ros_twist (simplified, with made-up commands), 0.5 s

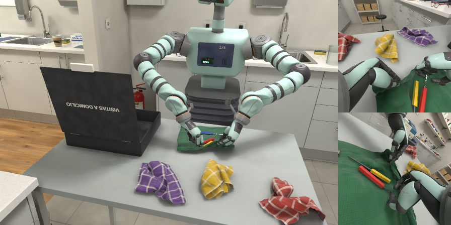R 580 -36 12, -11 9 -99, 69 73 0, 6, tips 15 26 90, 15 52 91, 5 37 62. L 590 58 43, -17 -63 -76, -94 -12 31, 0, tips 8 -35 105, 14 -42 105, 5 -38 53. Base. Camera 1502 36 598, -88 -18 -43, -20 98 1

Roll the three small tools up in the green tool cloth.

right_twist: {linear: {x: 0.000, y: 0.001, z: -0.020}, angular: {x: 0.00, y: 0.00, z: 0.00}}
right_gripper: {position: 0.006}
right_thumb: {thumb_x: 0.000, thumb_y: 0.000, thumb_z: 0.000}
right_index: {index_x: 0.000, index_y: 0.000, index_z: 0.000}
right_middle: {middle_x: 0.000, middle_y: 0.000, middle_z: 0.000}
left_twist: {linear: {x: 0.000, y: 0.000, z: 0.000}, angular: {x: 0.00, y: 0.00, z: 0.00}}
left_gripper: {position: 0.000}
left_thumb: {thumb_x: 0.000, thumb_y: 0.000, thumb_z: 0.000}
left_index: {index_x: 0.000, index_y: 0.000, index_z: 0.000}
left_middle: {middle_x: 0.000, middle_y: 0.000, middle_z: 0.000}
cmd_vel: {linear: {x: 0.000, y: 0.000}, angular: {z: 0.000}}
